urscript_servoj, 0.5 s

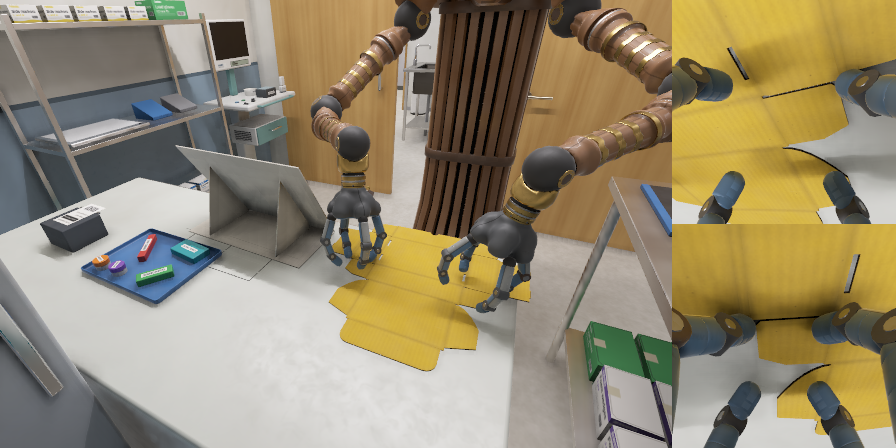R joints 38 54 -79 85 47 -78 -4, 812 -145 31, 28 13 -95, 65 70 29, 66, tips 0 -43 179, 43 0 179, 0 42 179, -42 0 179. L joints 37 72 -98 78 81 -62 -25, 806 140 38, 13 -28 -95, -39 87 -31, 110, tips 0 65 179, 65 0 179, 0 -64 178, -64 0 178. Torso joints 374. Base. Camera 1441 142 549, -76 -40 -52, -45 89 -4
servoj([0.6566, 0.9404, -1.3735, 1.4826, 0.8258, -1.3674, -0.0699]) # right
rq_move(169) # right
set_thumb([0.000, -0.043, 0.179]) # right
set_index([0.043, 0.000, 0.179]) # right
set_middle([0.000, 0.042, 0.179]) # right
set_ring([-0.042, 0.000, 0.179]) # right
servoj([0.6502, 1.2609, -1.7040, 1.3583, 1.4116, -1.0903, -0.4341]) # left
rq_move(112) # left
set_thumb([0.000, 0.065, 0.179]) # left
set_index([0.065, 0.000, 0.179]) # left
set_middle([0.000, -0.064, 0.178]) # left
set_ring([-0.064, 0.000, 0.178]) # left
set_torso([0.374])
set_base([0.000, 0.000, 0.0000])

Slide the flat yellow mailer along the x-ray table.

servoj([0.7661, 0.8879, -1.4469, 1.6662, 0.7840, -1.4318, 0.0081]) # right
rq_move(163) # right
set_thumb([0.000, -0.048, 0.180]) # right
set_middle([0.000, 0.043, 0.179]) # right
set_ring([-0.043, 0.000, 0.179]) # right
servoj([0.7218, 1.2720, -1.7586, 1.5294, 1.4360, -1.1571, -0.6539]) # left
rq_move(109) # left
set_thumb([0.000, 0.067, 0.179]) # left
set_index([0.064, 0.000, 0.179]) # left
set_torso([0.372])
set_base([0.000, 0.000, 0.0003])
